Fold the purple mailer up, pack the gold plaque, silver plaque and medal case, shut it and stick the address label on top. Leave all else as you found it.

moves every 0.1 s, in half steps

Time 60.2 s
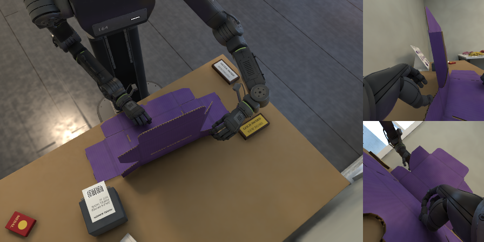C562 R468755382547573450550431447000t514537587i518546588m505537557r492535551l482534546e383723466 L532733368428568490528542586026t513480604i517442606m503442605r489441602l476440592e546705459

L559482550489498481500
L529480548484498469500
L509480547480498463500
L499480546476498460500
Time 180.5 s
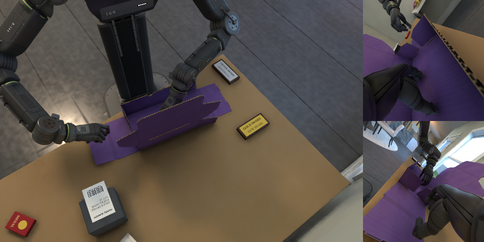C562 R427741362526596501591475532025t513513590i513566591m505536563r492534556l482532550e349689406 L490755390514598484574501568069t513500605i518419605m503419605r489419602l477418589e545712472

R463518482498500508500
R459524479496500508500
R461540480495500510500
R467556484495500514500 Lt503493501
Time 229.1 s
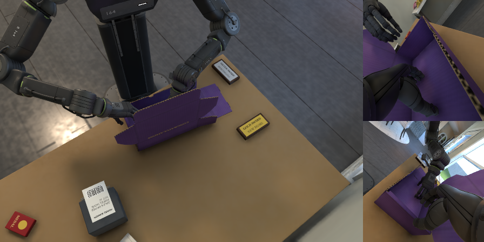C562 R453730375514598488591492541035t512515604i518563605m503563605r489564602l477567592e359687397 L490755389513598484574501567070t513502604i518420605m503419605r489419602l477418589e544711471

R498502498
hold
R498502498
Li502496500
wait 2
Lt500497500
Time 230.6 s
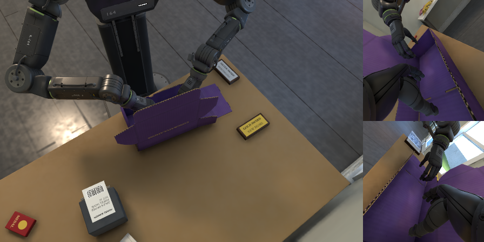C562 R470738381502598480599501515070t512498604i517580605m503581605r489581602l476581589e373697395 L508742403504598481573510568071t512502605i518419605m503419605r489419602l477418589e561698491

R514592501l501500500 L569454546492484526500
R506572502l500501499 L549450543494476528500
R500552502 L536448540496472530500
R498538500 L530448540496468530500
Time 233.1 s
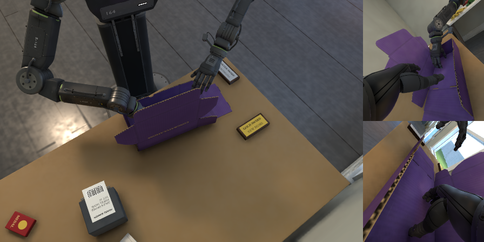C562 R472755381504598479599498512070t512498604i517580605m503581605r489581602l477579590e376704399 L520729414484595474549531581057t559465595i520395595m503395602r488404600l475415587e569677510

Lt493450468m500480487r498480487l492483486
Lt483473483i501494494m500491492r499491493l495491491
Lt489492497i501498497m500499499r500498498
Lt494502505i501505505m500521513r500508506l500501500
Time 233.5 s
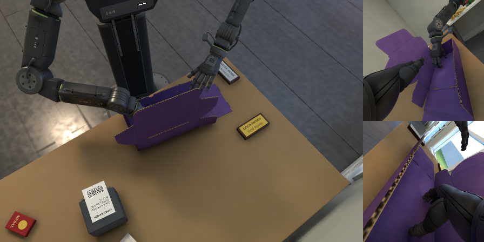C562 R472755381504598479599498512070t513498604i518580606m503581605r489581602l477579590e376704399 L520729414484595474549531581025t550416564i523382583m503375590r486383587l467399575e569677510

Rt502502501 Lt493509511i502512511m501567512r502546516l502519512
Ri503504499 Lt487514513i502521516m501587478r505579493l509555508
Lt482514510m501564454r505572459l514566480
Lt484509504m500524456r503536449l510545461
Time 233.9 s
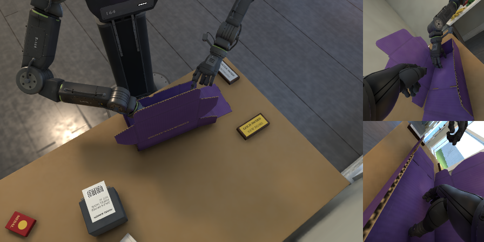C562 R472755381504598479599498512070t513498605i518580605m503581605r489581602l477580590e376704399 L521729414484595474549531581000t533430579i525402600m504466567r491468569l477465572e569677510

L500500498i500507503r501507469l507515466
Ri503505499 Lt497502500m500500493l502501487
Lt500502501m500500497r500500497l501499495
L509512517502496496500t500502501l501500498
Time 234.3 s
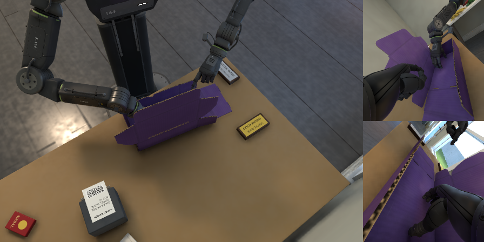C562 R472755381504598479599499512070t513498605i518580605m503581605r489581602l477580590e376704399 L521729414484595474549531582000t528433579i525407602m504466554r491469550l481469548e569677510

L521534549505488488500l501500498
Rt502501500 L533554580507482482500l500500499
L538564597509480479500
L534568600509480477500
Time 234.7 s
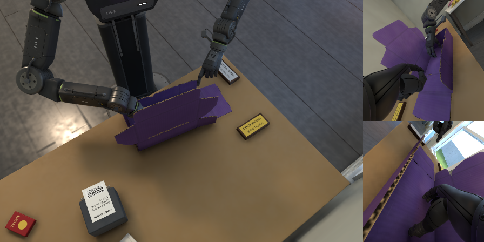C562 R472755381504598479599499512070t513498605i518580605m503581605r489581602l477580590e376704399 L527738428497597477543522588000t527434580i525407602m504466553r491469549l481469546e569669516

L526568598510482475500l500499499
L500570590506486474500
L469574582502490472500
L448564561499494476500
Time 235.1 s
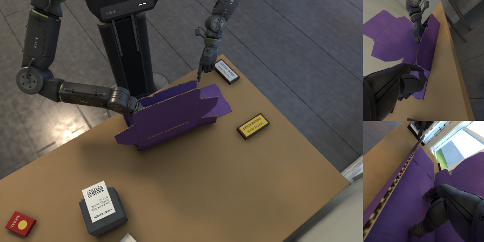C562 R472755381504598479599499512070t513498604i518580605m503581605r489581602l477580590e376704399 L526751444513597480538513591000t527434580i525407602m504466553r491469549l481468545e568666521

L444542531
L448520505
L450510491
L467508482502504502500
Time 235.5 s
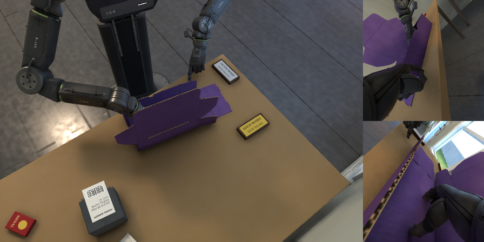C562 R472755381504598479599499512070t513498604i518581605m503581605r489581602l477580590e376704399 L517755445518596480538512592000t527434580i525407602m504466553r491469549l481468545e562679526

L496508474502508504500
L524506465503510508500
Ri503505500 L539506460503512510500
L541504458503512510500
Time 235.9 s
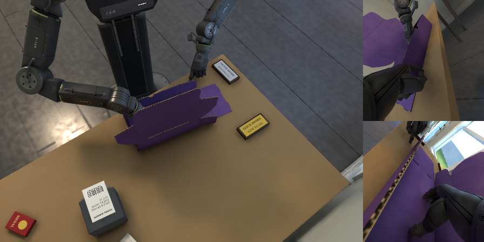C562 R472755381504598479599498512070t513498604i518581606m503581605r489581602l477580590e376704399 L520756440513597481543512589000t527434580i525407602m504466553r491469549l481468545e563681522

L533502454503512512500
L525500451503510512500
L521500449503510512500
L515498449501510512500i499500500
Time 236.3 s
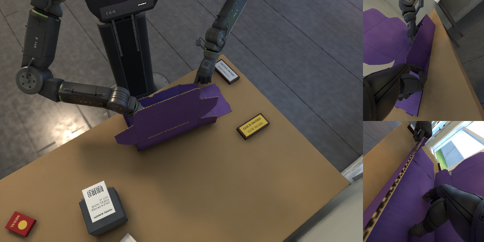C562 R472755381504598479599498512070t513498604i518581606m503581605r489581602l477580590e376704399 L524756432505598482548513587000t527434580i525408602m504466553r491469549l481468545e566679516

Ri503505498 L507498448501510510500
L501496448501510510500
L495496448501508510500
L485500445503512514500
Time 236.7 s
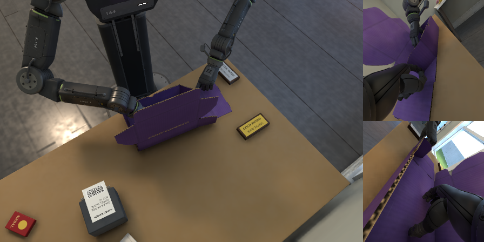C562 R472755381504598479599499512071t513498604i518581605m503581605r489581602l477580590e376704399 L524756423498599483553516584000t527434580i524409602m504466553r491469549l481468545e567681509

L470502436505518518500i499498499
L452506435505524522500
L435508442505528522500
L434508458505530520500
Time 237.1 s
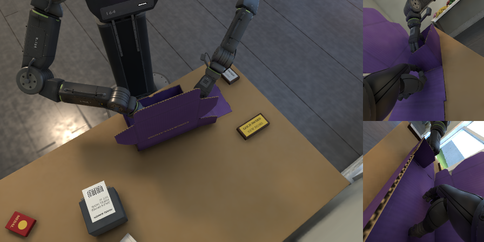C562 R472755381504598479599499512071t513498604i518581605m503581605r489581602l477580590e376704399 L516757413483598487562520576000t527434580i523409602m504466553r491469549l481468545e567685496

L449508475503532516500
L465506486503532514500i501498500
L473506490501532514500
Ri503504500 L474506492501532514500
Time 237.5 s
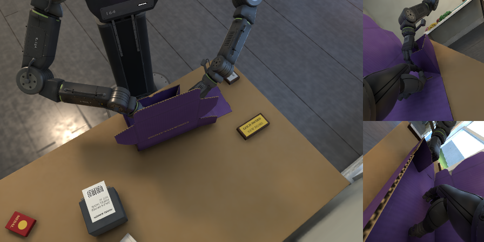C562 R472755381504598479599499512071t513498604i518581605m503581605r489581602l477580590e376704399 L509758411473596493573525563000t527434580i523407602m504466553r491469549l481468545e565691489

L476506493501532512500i502498499
L478504493501534510500
L480504495503534508500
L482502497504534506500
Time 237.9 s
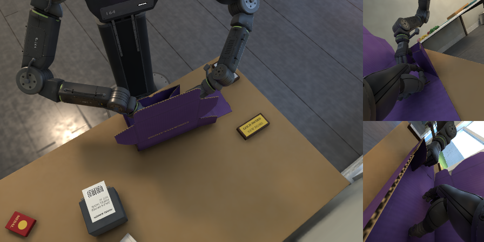C562 R472755381504598479599498512070t513498604i518581606m503581605r489581602l477580590e376704399 L505759410467594500583529548000t527434580i525406602m504466553r491469549l481468545e561696484

L484502499504534504500i501500500
L486502499502534502500
L486502499502532502500e487506457
L488502499502526502500
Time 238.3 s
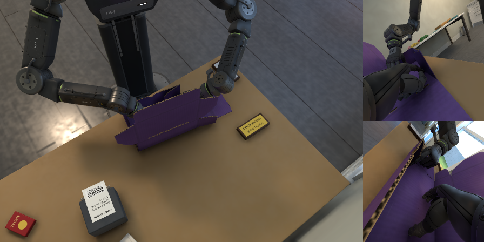C562 R472755381504598479599498512070t513498604i518581606m503581605r489581602l477580590e376704399 L502759410466594508590530531000t527434580i525406602m504466553r491469549l481468545e558698477

L492502500502516502500
hold
hold
Li501500500
Rt502501501
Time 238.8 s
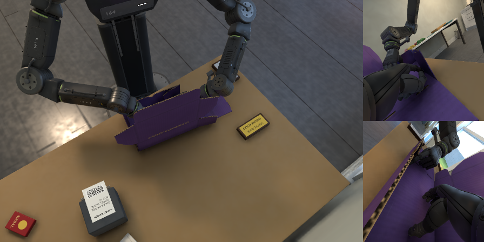C562 R472755381504598479599498512070t513498604i518581606m503581605r489581602l477580590e376704399 L502759410465593510591531527000t527434580i524407602m504466553r491469549l481468545e558698474

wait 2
Ri502504499
Rt500502500i501500500m500499500 Li501501499
Rt500507500i500497500m500498500
Rt500511501i500494501m500497500 Li501501500
Rt501510501 Li501500500
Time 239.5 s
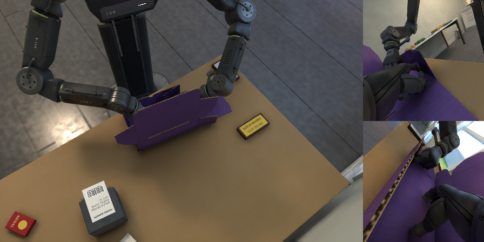C562 R472755381504598479599499512070t512498605i517581605m503579605r489581602l477580590e376704399 L502759410465593510591531527000t527434580i524408601m504466553r491469549l481468545e558698474

Rt501508501i501496501m500500501
Rt501506500i501497500m500501500 L502500500
Rt501504501i501498501 L508500500498486498500
Rt501503501m500501500 L514498501498470496500
Ri501499501 L518498499496458496500i501500501
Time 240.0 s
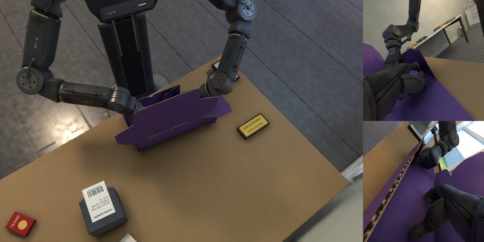C562 R472755381504598479599498512070t512498605i517580606m503579605r489581602l477581590e376704399 L503759410466594508589530534000t527434580i524407601m504466553r491469549l481468545e559698477

Rt501502500m500501500 L522496499496454496500
Rt501506500i501498500 L524496503497454492500i500502501
Rt501510501i501496500m500499500 L528494506497456490500
Rt501509501 L530494508497456486500i500501500
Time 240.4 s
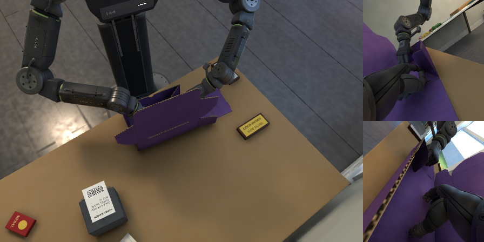C562 R472755381504598479599498512070t512497604i517580605m503580605r489581602l477581590e376704399 L506758410469595498580527554000t527434580i525409602m504466553r491469549l481468545e563694486

Rt501507501i501497501 L533492510497456484500
Rt501505501i501498501m500501500 L541490521495458482500i500499500
Rt501504501 L552490535493460480500
Rt501503501 L563490550493462478500
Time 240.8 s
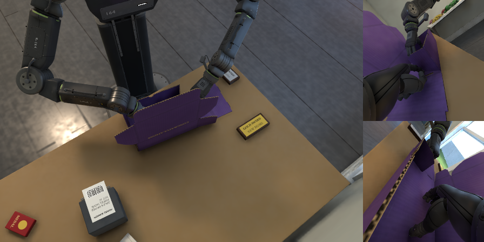C562 R472755381504598479599498512070t512498604i517580605m503580605r489581602l477581590e376704399 L514757414482598488564520574000t527434580i525408602m504466553r491469549l481468545e567687494

Ri501499500 L567490556494466476500
L550490541495476482500
Rt501506501i501498501 L527494522
Ri501498501m500499500
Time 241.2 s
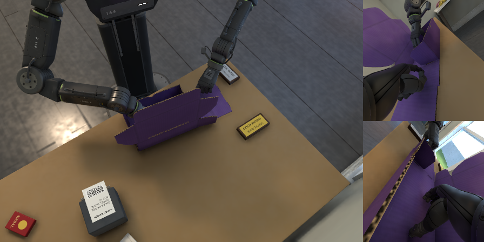C562 R473755381504598479599498512070t511497605i516580605m503580605r489581602l477581590e376704399 L524755421495598483554517583000t527434580i525408602m504466553r491469549l481468545e568681505

hold
Rt501508501i501497501
Rt501509501
Rt501508501i501496500
Rt501509501
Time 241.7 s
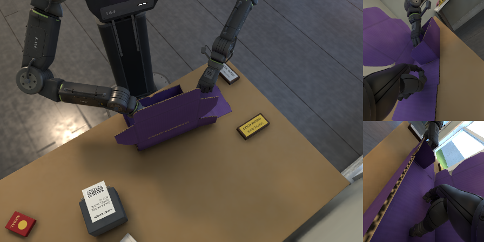C562 R472755381504598479599499512069t511498605i516581605m503579605r489581602l477581590e376704399 L524755422496599483553516583000t527434580i525408602m504466553r491469549l481468545e568681505

Rm500499500 L500504498
hold
Rt501506501i501497501m500501500
Rt501505501i501498501
Rt501503500
hold
Rt501505501
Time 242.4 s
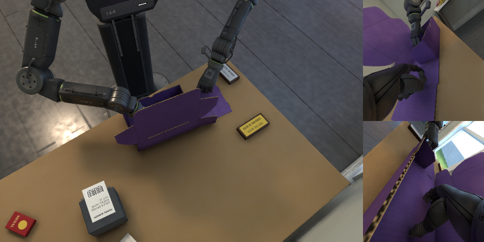C562 R472755381504598479599498512070t511497604i516580605m503580605r489581602l477581590e376704399 L524756422496599483553516583000t527434580i525408602m504466553r491469549l481468545e568681505

Rt501505501 L510498495496506498500
Rt501504501 L531494490486518495500
L547490487479524491500
L555490485477524491500
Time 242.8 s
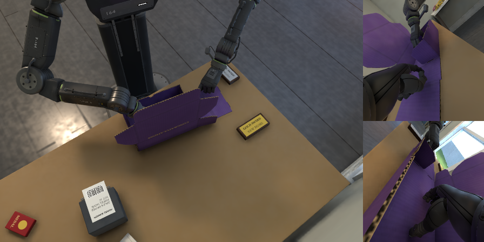C562 R473755381504598479599498512070t511498605i516580605m503580605r489581602l477581590e376704399 L528755420496597478561520577000t527434580i525408602m504466553r491469549l481468545e570677504

Rt501505501 L553490485479520489500
L553492479479518491500
L561496460479518491500
Rt501507501i501497501m500499500 L572502440478518493500
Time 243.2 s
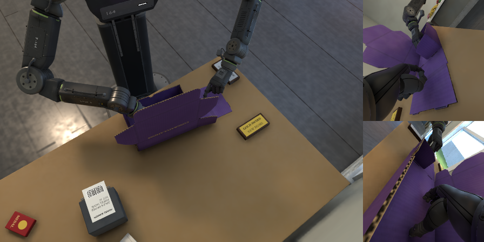C562 R472755381504598479599498512070t511498605i516580605m503580605r489581602l477581590e376704399 L537753417499594466570525567000t527434580i525408602m504466553r491469549l481468545e570677505

L583508419480514493500e484554465
Rt502508501 L582510411482510493500e483556447
L562510406486506493500e482552437
L542512406490502495500e480546429
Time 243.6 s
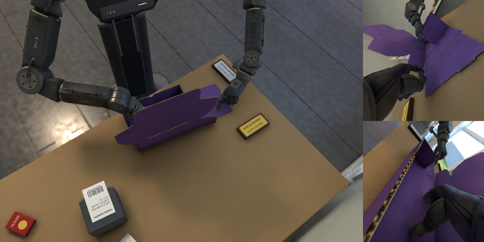C562 R472755381504598479599498512069t511498605i516580606m503579605r489581602l477581590e376704399 L550754404499590457576529559000t527434580i525408602m504466553r491469549l481468545e567687498

L530510406490500495500e479542425
L517510413
L492508431496500498500
L469506450498502498500
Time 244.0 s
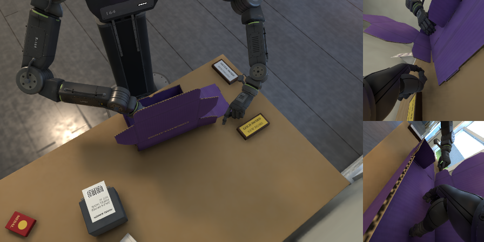C562 R472755381504598479599498512069t511498605i516580606m503579605r489581602l477581590e376704399 L554756388500588452576531557000t527434580i525408602m504466553r491469549l481468545e563693485

L456506463500504498500
L457506477500504500500
L472506506500506500500
L488506533498508500500
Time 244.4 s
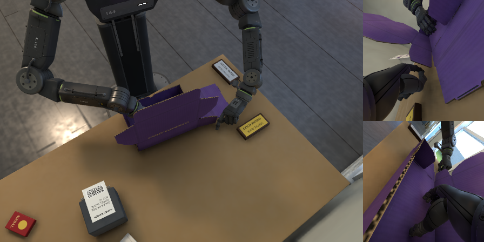C562 R472755381504598479599498512069t512498605i516580606m503579605r489581602l477581590e376704399 L548757384499588452578531555000t527434580i525408602m504466553r491469549l481468545e562695482

L499506552496510502500
L499506554494512500500
L487504545490514495500e506496538
L478500537487516489500i500499499
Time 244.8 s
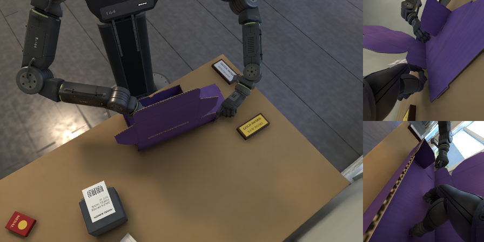C562 R472755381504598479599498512069t511498605i516580606m503579605r489581602l477581590e376704399 L547758392497586449582532548000t527434580i524408602m504466553r491469549l481468545e562695489

L472498530485518487500
L462498530487518489500
L444496529497516492500
L426498523506512496500
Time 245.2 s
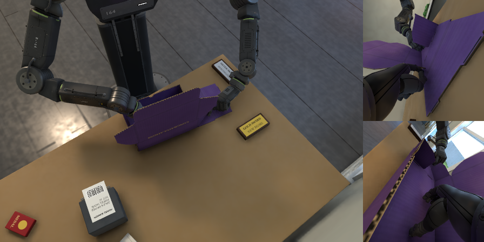C562 R472755381504598479599498512069t511498605i516580606m503579605r489581602l477581590e376704399 L540757397497582443588529538000t527434580i524408602m504466553r491469549l481468545e563694494

L413500513514506505500
L412502495515504509500
L415502475511502511500e495506454
L426502461505498508500e491510449
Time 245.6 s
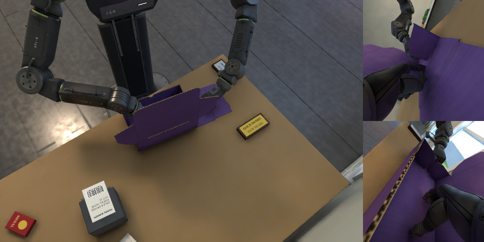C562 R472755381504598479599498512069t511498605i516580606m503579605r489581602l477581590e376704399 L526757398493586450588529537000t527434580i524409602m504466553r491469549l481468545e563693491

L444502460498490504500e492508461
L460504465492480500500
L468502470490474499500
L470500470488474497500i500499500
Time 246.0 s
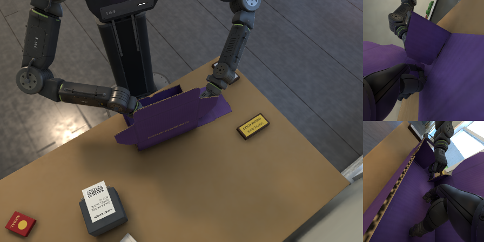C562 R472755381504598479599498512069t511498605i516580606m503579605r489581602l477581590e376704399 L517758392497585447584531544000t527434580i524409602m504466553r491469549l481468545e562694485

L476498472492476496500e519434419
L488496473495476492500
L499498476497474488500i500498500
L505500480499478486500i499498500
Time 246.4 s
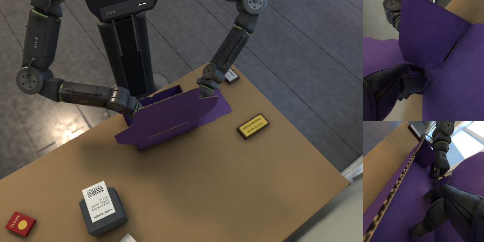C562 R472755381504598479599498512069t511498605i516580606m503579605r489581602l477581590e376704399 L514757387505582443579531553000t527434580i525408602m504466553r491469549l481468545e565683471

L505502486501484488500
hold
Li499501500
Rt501507501
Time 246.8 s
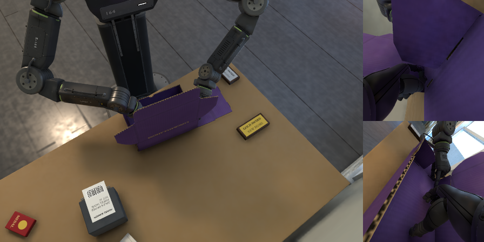C562 R472755381504598479599499512069t511498605i516581606m503579605r489581602l477581590e376704399 L515757385515581444575527560000t527434580i525405602m504466553r491469549l481468545e564679465

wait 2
Li498501500
Li498502500
Li497503501
hold
Li497502501
Li497503501
Li497504502
hold
Li497504502
Li497505502
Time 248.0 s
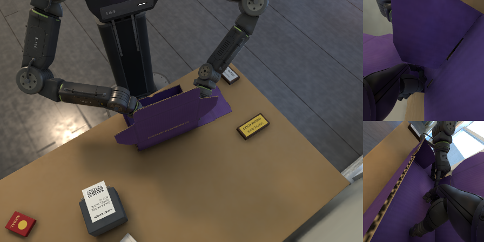C562 R472755381504598479599499512069t511498605i516581606m503579605r489581602l477581590e376704399 L515757385515581444576527560000t527434580i525406602m504466553r491469549l481468545e564679465

L502502506502510506500
L501502518501522516500
L502506526505530516500
L522508533509528509500i499501500
